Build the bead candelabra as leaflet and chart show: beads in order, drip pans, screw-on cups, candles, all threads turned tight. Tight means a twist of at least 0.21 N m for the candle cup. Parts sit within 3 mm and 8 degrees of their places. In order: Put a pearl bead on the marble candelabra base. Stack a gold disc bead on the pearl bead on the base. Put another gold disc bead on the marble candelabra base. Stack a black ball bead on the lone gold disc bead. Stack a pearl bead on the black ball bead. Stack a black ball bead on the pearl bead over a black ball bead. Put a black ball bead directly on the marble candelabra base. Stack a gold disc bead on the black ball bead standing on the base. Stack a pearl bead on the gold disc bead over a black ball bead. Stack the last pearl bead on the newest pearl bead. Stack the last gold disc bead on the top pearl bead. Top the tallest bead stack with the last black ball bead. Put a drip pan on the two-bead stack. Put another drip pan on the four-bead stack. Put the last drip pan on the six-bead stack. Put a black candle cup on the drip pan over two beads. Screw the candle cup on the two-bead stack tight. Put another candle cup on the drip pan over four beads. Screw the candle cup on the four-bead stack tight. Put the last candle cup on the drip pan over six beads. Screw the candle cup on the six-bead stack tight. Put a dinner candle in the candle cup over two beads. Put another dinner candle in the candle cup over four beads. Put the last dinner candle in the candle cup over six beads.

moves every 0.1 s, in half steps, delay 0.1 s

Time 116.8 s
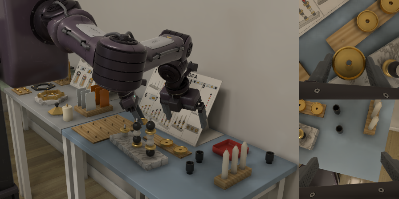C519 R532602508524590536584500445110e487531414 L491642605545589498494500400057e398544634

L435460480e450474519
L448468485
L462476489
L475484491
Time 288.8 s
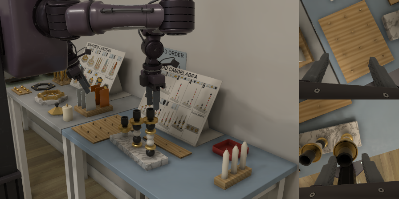C519 R509605555503600502545500411040e519517484 L433620642544590507516500401070e335526650

R571512442510486487500
R573542442510486487500
R569556445510488487500
R566560447510488487500
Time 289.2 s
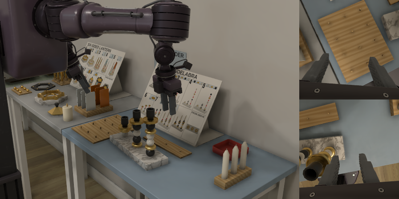C519 R524612543512599510554502416035e513521466 L433620641544590507516500401070e335526650

R564560447510486487500
R562560448510486487500
R564560447510486485500
R566560447510486485500
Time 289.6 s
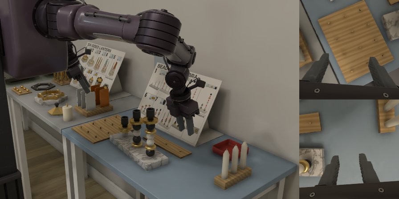C519 R539626531521596519563502422035e505525454 L433620641544590507516500401070e335526650

R566560447512488486500
R562558450512488486500
R560556452510486487500
R553548459509488489500
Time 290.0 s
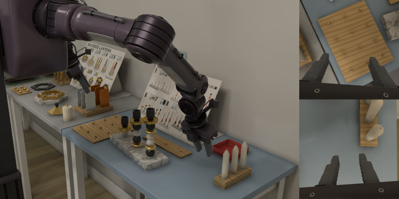C519 R555641518528591530571501430035e502527450 L433620641544590507516500401070e335526650

R542540466509490489500
R529528478507494491500
R518518484503496496500
R507508493
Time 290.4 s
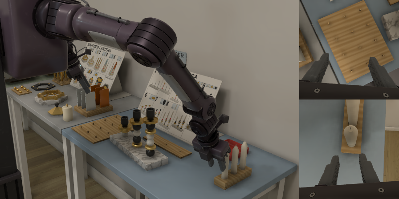C519 R561646513531589534574500433035e503529452 L433620641544590507516500401070e335526650

hold
hold
hold
hold
hold
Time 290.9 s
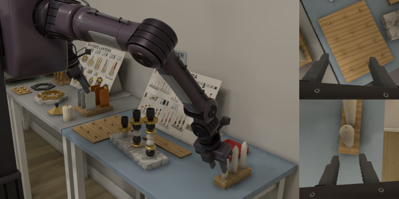C519 R561647513531588535575500433035e504529452 L433620641544590507516500401070e335526650

R498498502
hold
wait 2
R507508509502500500500
R518520518e527510539
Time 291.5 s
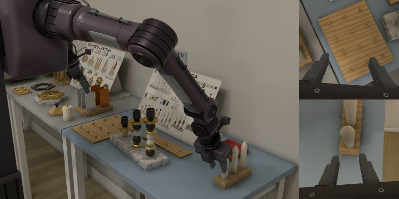C519 R562648515531588535575500433035e505530454 L433620641544590507516500401070e335526650

R523524523e530514547
R523520525
R514518518
R508510513500500500481
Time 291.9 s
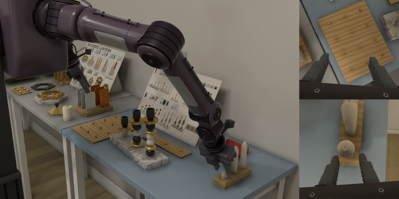C519 R567653519531588535575500433035e510533462 L433620642544590507516500401070e335526650

R505504507
R502502504
hold
hold
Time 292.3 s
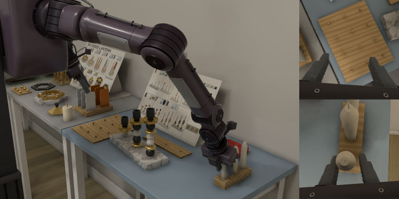C519 R568654521531588535575500433025e511534464 L433620641544590507516500401070e335526650

hold
hold
R498498500500500498494
hold
